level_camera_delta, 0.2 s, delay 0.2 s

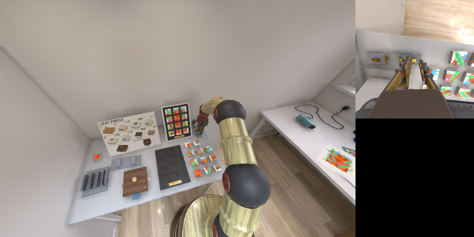R 201 859 640, 0 100 1, 40 1 -91, 24. Base. Camera 925, 0 73 68, 100 0 0

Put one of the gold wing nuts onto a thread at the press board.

R497519500501506500500 B500500500
